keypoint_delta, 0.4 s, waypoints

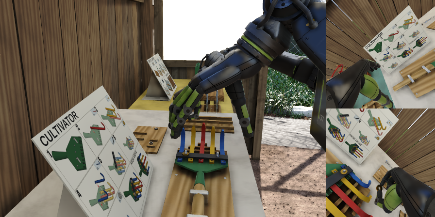R 73 333 980, 0 100 0, -100 0 -4, 7, tips 17 31 107, 18 61 108, 6 45 63, -10 43 56, -22 42 51. L 82 178 479, 0 100 0, 99 0 -16, 96, tips 15 12 123, 21 -106 124, 4 -106 125, -13 -107 122, -28 -104 102. Base. Camera 451, 0 28 96, 100 1 0

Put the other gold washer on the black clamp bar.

R579513367495500496508500504t500504498i501494497m500500500r500500500l500500500 L500501499
